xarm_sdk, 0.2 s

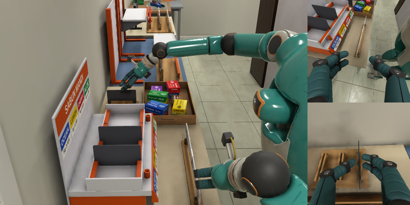R 593 -551 95, 70 1 -71, 2 -100 0, 14, tips 0 -16 143, 12 15 145, -12 16 145. L 319 166 202, 12 -74 -66, -98 -17 1, 49, tips 0 34 146, 12 -33 147, -12 -33 147. Base. Camera 462 712 683, 0 -88 -47, -100 1 -1
right.set_servo_cartesian([593.1, -551.5, 94.6, 179.8, -44.7, 1.0])
right.set_gripper_position(97)
right.move_thumb(0.0, -15.7, 143.4)
right.move_index(11.5, 15.3, 145.1)
right.move_middle(-11.5, 16.3, 144.9)
left.set_servo_cartesian([318.7, 165.8, 202.4, 179.4, -48.6, -79.6])
left.set_gripper_position(333)
left.move_thumb(0.0, 34.0, 145.7)
left.move_index(11.5, -32.6, 146.8)
left.move_middle(-11.5, -32.6, 146.8)
base.move(0.0, 0.0, 0.0)

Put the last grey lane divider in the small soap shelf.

right.set_servo_cartesian([598.5, -551.1, 77.7, 179.7, -44.7, 1.0])
right.set_gripper_position(89)
right.move_thumb(0.0, -16.1, 145.3)
right.move_index(11.5, 13.3, 147.1)
right.move_middle(-11.5, 15.3, 146.9)
left.set_servo_cartesian([318.6, 165.8, 202.8, 179.4, -48.6, -79.6])
left.set_gripper_position(336)
left.move_thumb(0.0, 34.5, 146.0)
left.move_index(11.5, -33.5, 146.8)
left.move_middle(-11.5, -33.5, 146.8)
base.move(-0.2, -0.2, 0.0)
